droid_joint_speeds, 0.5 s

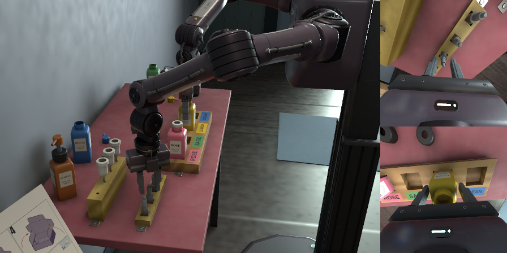R joints 97 30 -120 99 -63 2 -21, 464 -131 100, 0 0 -100, 0 -100 0, 75. L joints 96 48 -126 86 -59 6 68, 503 318 68, 0 0 -100, -87 -49 0, 34. Torso joints 769. Base. Camera 256 1294 762, 12 -89 -45, -99 -14 1

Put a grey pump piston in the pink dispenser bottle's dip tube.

[0.00, 0.00, 0.00, 0.00, 0.00, 0.00, 0.00, 0.32, -0.03, 0.00, 0.00, -0.01, 0.04, -0.02, -0.01, 0.94, 0.000, 0.000, 0.000, 0.000]
